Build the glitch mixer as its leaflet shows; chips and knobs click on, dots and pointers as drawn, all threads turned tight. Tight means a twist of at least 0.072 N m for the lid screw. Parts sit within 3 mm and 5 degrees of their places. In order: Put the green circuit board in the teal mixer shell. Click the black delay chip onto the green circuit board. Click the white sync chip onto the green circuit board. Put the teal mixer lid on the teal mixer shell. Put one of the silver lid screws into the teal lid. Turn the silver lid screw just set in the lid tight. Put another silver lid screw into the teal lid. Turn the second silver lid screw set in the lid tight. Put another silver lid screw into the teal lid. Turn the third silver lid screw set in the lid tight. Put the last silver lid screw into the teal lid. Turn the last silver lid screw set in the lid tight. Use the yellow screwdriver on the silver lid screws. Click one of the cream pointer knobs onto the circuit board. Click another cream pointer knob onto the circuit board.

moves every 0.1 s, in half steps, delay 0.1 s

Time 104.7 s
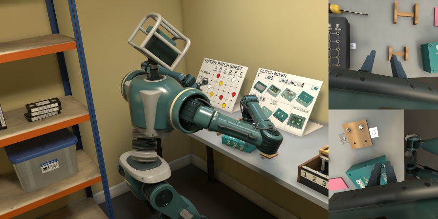C522 R584700604500600500425500434015e583657531 L542684686543588518538500408040e462628725

R500500500501382498500
R500500500501382498500
R500500500501384498500
R501500498501384498500
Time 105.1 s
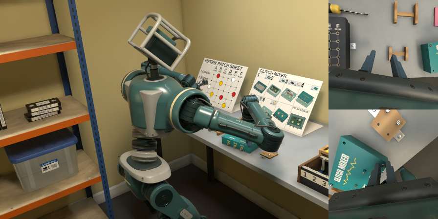C522 R584700604500600500505500400015e584655531 L542684686543588518538500408040e462628726

R501500498501382498500
R500500500503384499500
R499498502504384497500e504482497
R500500500502384496500
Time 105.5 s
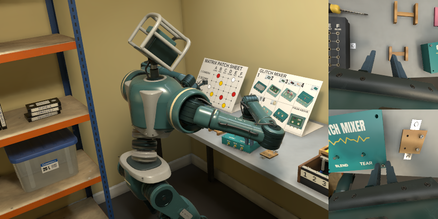C522 R584700604500600500581500441015e585652530 L542684686543588518538500408040e462628726

R500500500501382498500
R500500500501384498500
R500498500501384498500
R500500500501382498500
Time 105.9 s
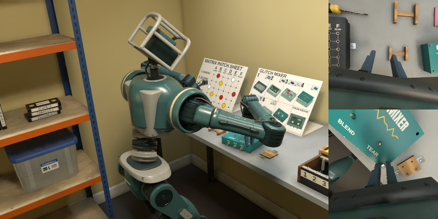C522 R584700604500600500597500526015e586649530 L542684686543588518538500408040e462628726

R500500500501384498500
R500500500501384498500
R500500500501382498500
R500500500501384498500
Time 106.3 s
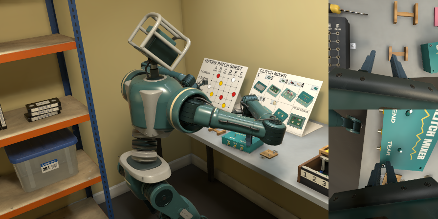C522 R584700604500600500540500592015e586648530 L542684686543588518538500408040e462628725

R500500500501384498500
R500500500501384498500
R500500500503384499500
R500500500503384499500
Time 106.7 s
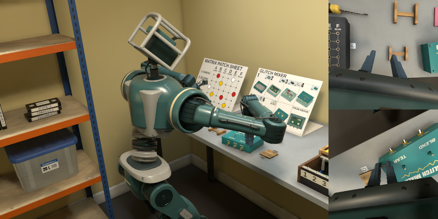C522 R584700604500600500454500589015e587646530 L542684686543588518538500408040e462628725

R500500500501384498500e504486502
R500500500499400497485
R500498500500482500500
R500498500500570500500
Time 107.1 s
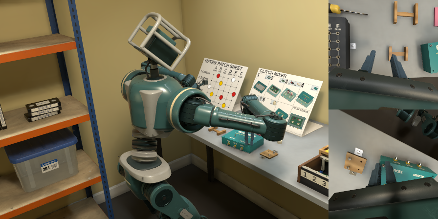C522 R584700604500600500406500534009e587644530 L542684686543588518538500408040e462628725

R500498500499608502500
R500500500499614502500
R500500500499618502500
R500498500499616502500
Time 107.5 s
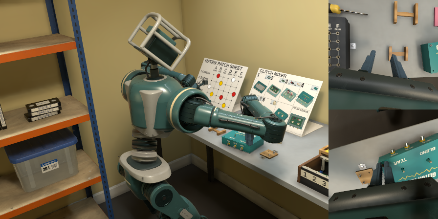C522 R584700604500600500459500591007e587645530 L542684686543588518538500408040e462628726

R500498500499616502500
R500500500499616502500e500502500
R500498500499616502500
R500498500499616502500
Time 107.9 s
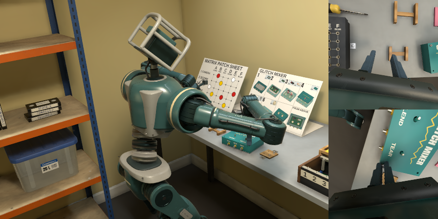C522 R584700604500600500545500589007e586647530 L542684686543588518538500408040e462628725

R500498500499616502500
R500500500501616503500
R500498500501618503500
R500498500498618504500
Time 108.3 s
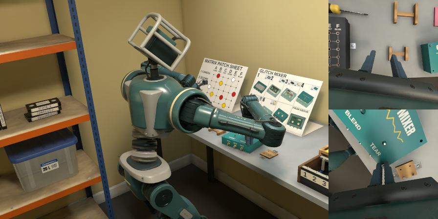C522 R584700604500600501598500521007e586649530 L542684686543588518538500408040e462628726

R500498500498616504500
R500500500499616502500e499504502
R500500500499616502500
R500498500498616504500
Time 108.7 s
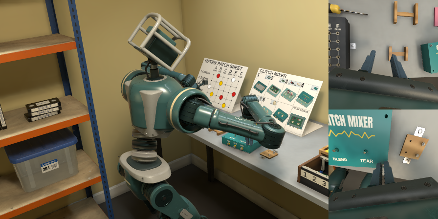C522 R584700604501600500577500437007e585651530 L542684686543588518538500408040e462628726

R500498500498616504500
R500500500499616502500
R500498500499616502500
R500498500499616502500
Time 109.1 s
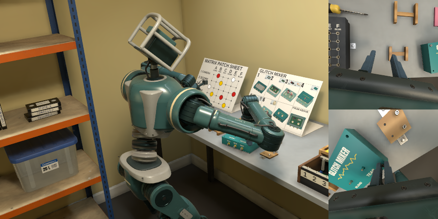C522 R584700604500600500500500400007e585654530 L542684686543588518538500408040e462628725

R500498500499616502500
R500498500498616504500e498506499
R500500500498616504500
R500500500499600502510
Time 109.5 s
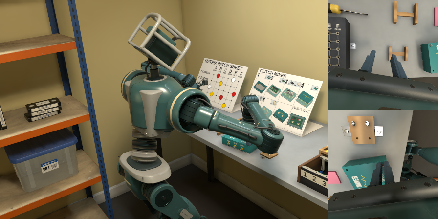C522 R584700604500600500422500437007e584656531 L542684686543588518538500408040e462628725

R500498500500518500507
R500498500500430500500
R500500500501390498500
R498502499501382498500
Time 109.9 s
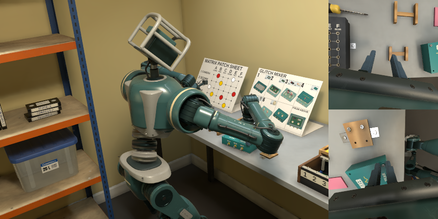C522 R584700604500600500427500432014e584657531 L542684686543588518538500408040e462628725

R500500500501384498500
R500500500501384498500
R500500500502384496500
R500500500502382496500
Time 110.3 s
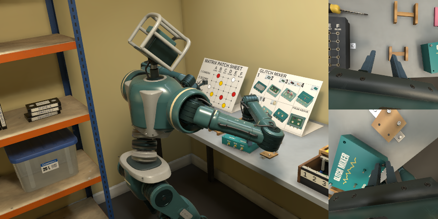C522 R584700604500600500507500400014e584654531 L542684686543588518538500408040e462628726

R500500500501382498500
R500500500501382498500
R500500500501384498500
R498500499501384498500
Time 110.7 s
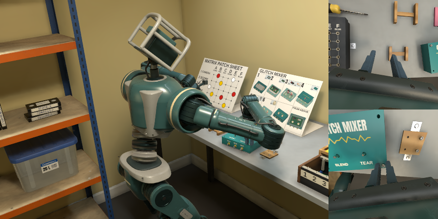C522 R584700604500600500583500444014e585652530 L542684686543588518538500408040e462628726

R500500500501384498500e504484500
R500500500501384498500
R500500500503382499500
R500500500503384499500
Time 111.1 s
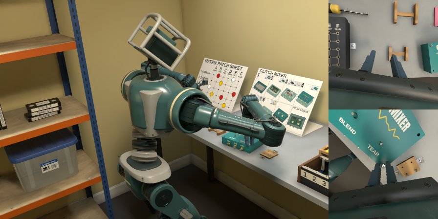C522 R584700604500600500596500529014e586649530 L542684686543588518538500408040e462628726

R500498500501384498500
R500500500501384498500
R500500500501384498500
R500500500501382498500
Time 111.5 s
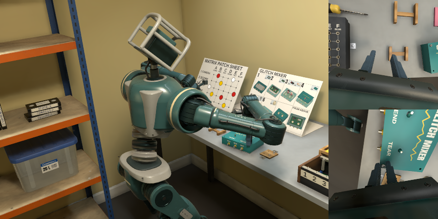C522 R584700604500600500538500593014e586647530 L542684686543588518538500408040e462628726

R500500500501384498500
R500500500501384498500
R500500500501382498500
R500500500501384498500e504484497
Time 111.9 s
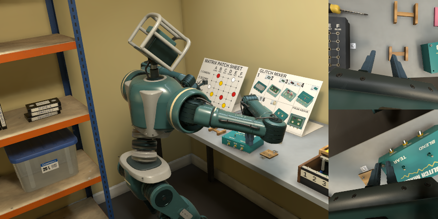C522 R584700604500600500451500587014e587646530 L542684686543588518538500408040e462628725

R500500500503384499500
R500500500501392498500
R500500500501434498500
R500500500500476500500
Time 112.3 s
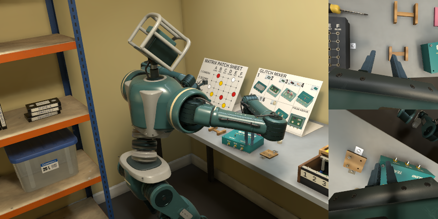C522 R584700604500600500403500524014e587643530 L542684686543588518538500408040e462628725

hold
hold
R500500500500550500485
R502500501499600502500
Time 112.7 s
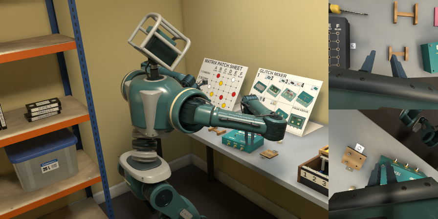C522 R584700604500600500403500525014e587643530 L542684686543588518538500408040e462628725

R502500501499616502500
R502500501499616502500
R500500500499616502500
R500500500499618502500
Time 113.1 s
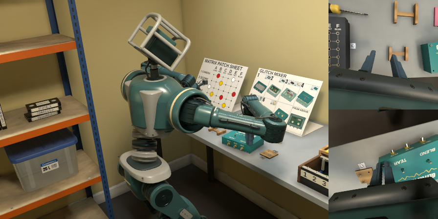C522 R585700604500600500457500590008e587645530 L542684686543588518538500408040e462628725

R500500500499618502500
R500500500499616502500e500500500
R500500500499616502500
R500500500498618504500
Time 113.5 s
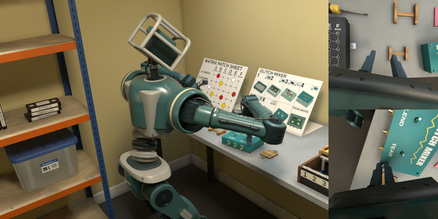C522 R585700604500600500544499590008e586647530 L542684686543588518538500408040e462628725

R501500498498616504500
R501500498499616502500
R500500500499618502500
R500500500498618504500
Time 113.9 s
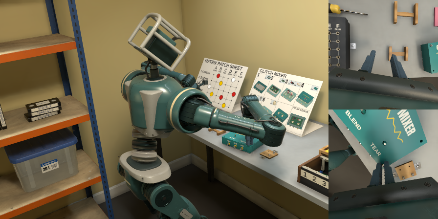C522 R585700604500600501598500522008e586649530 L542684686543588518538500408040e462628726

R500500500498616504500
R500500500499616502500
R500500500499616502500
R500500500498616504500e499504502
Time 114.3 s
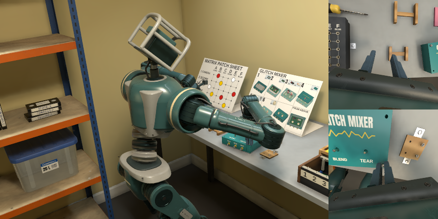C522 R585700604501600500578500438008e585651530 L542684686543588518538500408040e462628725

R500500500498616504500
R500500500499616502500
R500500500499618502500
R500500500498616504500
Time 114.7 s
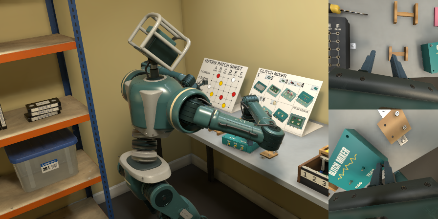C522 R585700604500600500500500400008e585653530 L542684686543588518538500408040e462628725

R500500500498616504500
R500500500499618502500
R500500500499618502500
R500500500499600502510
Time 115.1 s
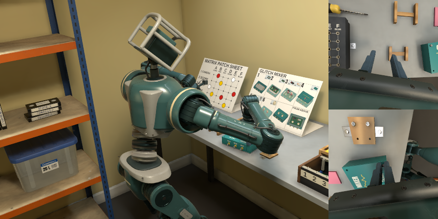C522 R585700604500600500422500437008e584656530 L542684686543588518538500408040e462628726

R499500502499518502507e502496501
R499500502500430500500
R500498500501392498500
R501500498501386498500
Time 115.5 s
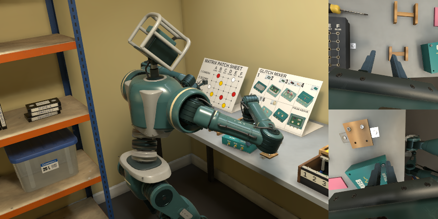C522 R584700604500600500427500432015e584656531 L542684686543588518538500408040e462628726

R500500500501386498500
R500500500501386498500
R500500500502386496500
R500500500502386496500
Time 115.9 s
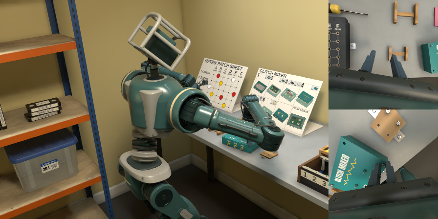C522 R585700604500600500505500400015e584654531 L542684686543588518538500408040e462628725

R500500500501386498500
R500500500501386498500
R500500500501384498500
R500500500501386498500
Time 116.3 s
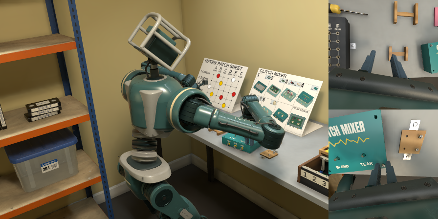C522 R585700604500600500580500440015e585652530 L542684686543588518538500408040e462628725

R500498500501386498500
R500500500501386498500
R500500500501386498500
R500500500501386498500
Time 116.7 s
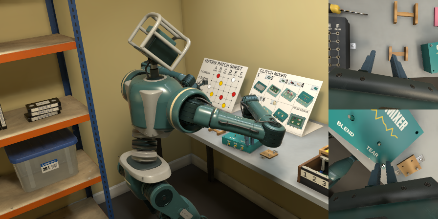C522 R585700604500600500597500523015e586650530 L542684686543588518538500408040e462628725

R500500500501386498500
R500500500501386498500e504486497
R500500500501386498500
R500500500501386498500
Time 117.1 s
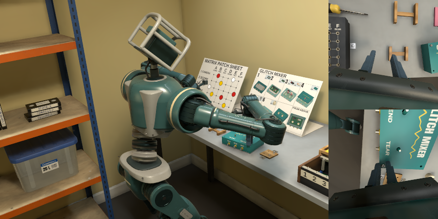C522 R585700604500600500545500589015e586647530 L542684686543588518538500408040e462628726

R500500500501386498500
R500500500501386498500
R500500500501386498500
R500500500501394498500
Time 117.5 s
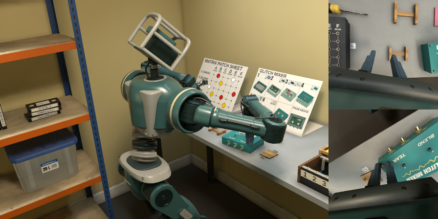C522 R585700604500600500460500592015e587646530 L542684686543588518538500408040e462628726

R500500500500436500500
R500500500500484500485
R500500500499544502500
R500500500499592502500
